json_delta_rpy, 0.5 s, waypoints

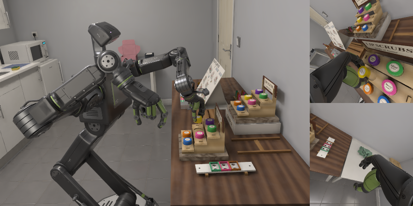R 401 -401 333, 0 1 -100, 100 -1 0, 57, tips 15 11 124, 24 82 125, 6 83 125, -10 40 66, -22 39 60. L 474 66 150, -1 0 -100, -33 -94 0, 35, tips 16 -20 125, 24 -70 125, 6 -70 125, -10 -43 56, -22 -42 51. Base. Camera 670 -1087 671, -32 88 -35, 95 31 -7

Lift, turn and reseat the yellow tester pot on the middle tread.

{"right": {"position": {"x": 0.0, "y": -0.1, "z": 0.4}, "thumb": {"thumb_x": 0.1, "thumb_y": 0.1, "thumb_z": 0.0}, "index": {"index_x": -0.1, "index_y": 0.7, "index_z": -0.1}, "middle": {"middle_x": -0.1, "middle_y": 0.5, "middle_z": 0.0}, "ring": {"ring_x": -0.1, "ring_y": -0.1, "ring_z": -0.1}, "little": {"little_x": 0.8, "little_y": 0.1, "little_z": -0.5}}, "left": {"position": {"x": 0.4, "y": -3.2, "z": -16.1}, "rotation": {"roll": 0.2, "pitch": -0.5, "yaw": 20.9}, "grip": 0.21, "thumb": {"thumb_x": 0.4, "thumb_y": -15.0, "thumb_z": -3.0}, "index": {"index_x": -1.1, "index_y": 8.3, "index_z": -1.8}, "middle": {"middle_x": -0.2, "middle_y": 7.3, "middle_z": -2.1}, "ring": {"ring_x": -0.1, "ring_y": -0.3, "ring_z": -0.2}, "little": {"little_x": 0.5, "little_y": 0.6, "little_z": 0.7}}}
